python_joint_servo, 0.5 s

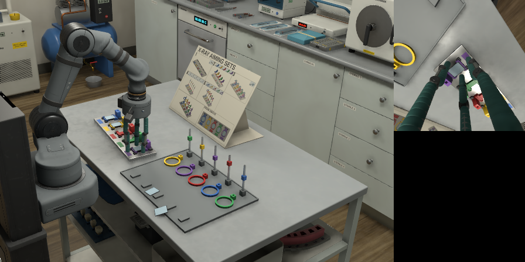R joints -76 85 17 116 -13 57 -110, 397 117 35, -3 4 -100, -99 10 4, 48. Torso joints 683. Base. Camera -404 -1285 951, 54 70 -47, 80 -60 2
arm.servo_j([-1.327, 1.475, 0.300, 2.024, -0.223, 1.000, -1.916])
arm.gripper.move(0.048)
torso.move(0.683)
base.move(0.000, 0.000, 0.000)

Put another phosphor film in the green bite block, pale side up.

arm.servo_j([-1.171, 1.468, 0.197, 1.938, -0.302, 1.223, -2.082])
arm.gripper.move(0.051)
